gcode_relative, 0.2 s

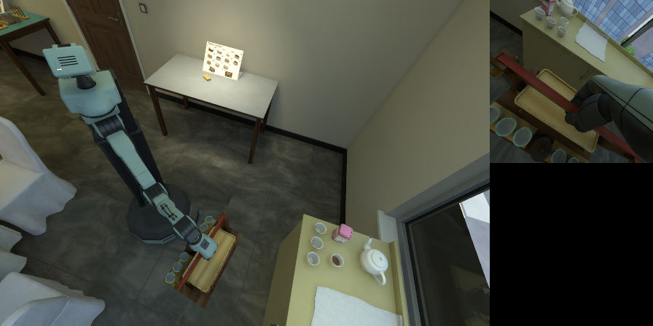R 743 191 241, -22 -14 -97, 81 53 -26, 0, tips 20 53 147, 26 68 150, 5 61 148, -16 67 146. Base. Camera 1014 136 1303, -47 37 -80, 50 86 10

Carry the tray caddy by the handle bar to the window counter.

M100 (base) 11.8 0.0 -0.2
